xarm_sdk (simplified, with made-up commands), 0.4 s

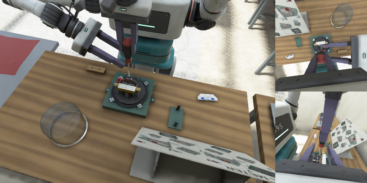R 327 -31 1130, 2 87 -49, 100 -2 0, 56. L 329 -13 1181, 0 0 -100, -3 -100 0, 29. Base. Camera 747 111 1586, -53 -11 -84, -22 97 1
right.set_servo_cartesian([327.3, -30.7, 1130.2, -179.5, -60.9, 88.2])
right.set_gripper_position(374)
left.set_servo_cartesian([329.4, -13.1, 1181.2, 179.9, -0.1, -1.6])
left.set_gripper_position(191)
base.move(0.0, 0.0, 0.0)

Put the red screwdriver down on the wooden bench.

right.set_servo_cartesian([328.3, -19.9, 1129.7, -179.4, -61.4, 87.6])
right.set_gripper_position(108)
left.set_servo_cartesian([329.5, -13.0, 1181.3, 180.0, 0.0, -1.7])
left.set_gripper_position(124)
